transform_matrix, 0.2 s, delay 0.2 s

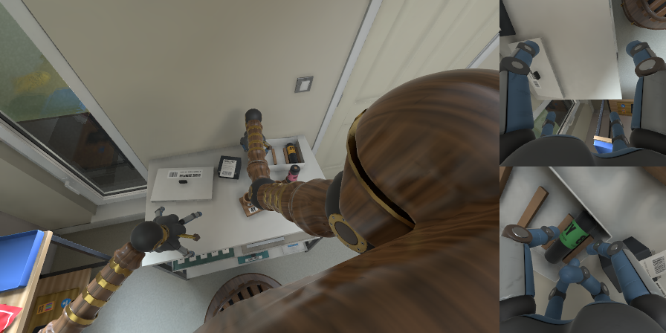R 678 -484 95, 0 0 -100, 51 86 0, 24, tips 0 -70 179, 22 0 179, 0 -26 114, -23 0 179. L 477 49 202, 30 -15 -94, -95 -7 -30, 195, tips 0 110 179, 110 0 179, 0 -110 179, -110 0 179. Base. Camera 95 -42 1050, 45 -33 -83, -58 -81 0
right matrix: -0.860 0.511 -0.001 0.678 0.511 0.860 -0.001 -0.484 0.000 -0.001 -1.000 0.095; gripper: 0.024; thumb: 0.000 -0.070 0.179; index: 0.022 0.000 0.179; middle: 0.000 -0.026 0.114; ring: -0.023 0.000 0.179
left matrix: 0.020 -0.953 0.303 0.477 -0.987 -0.068 -0.149 0.049 0.162 -0.296 -0.941 0.202; gripper: 0.195; thumb: 0.000 0.110 0.179; index: 0.110 0.000 0.179; middle: 0.000 -0.110 0.179; ring: -0.110 0.000 0.179
base: 0.000 0.000 0.000

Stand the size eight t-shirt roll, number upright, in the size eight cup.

right matrix: -0.860 0.511 0.000 0.678 0.511 0.860 -0.001 -0.483 -0.001 -0.001 -1.000 0.073; index: 0.023 0.000 0.178
left matrix: 0.020 -0.953 0.303 0.476 -0.987 -0.068 -0.149 0.049 0.162 -0.296 -0.941 0.202
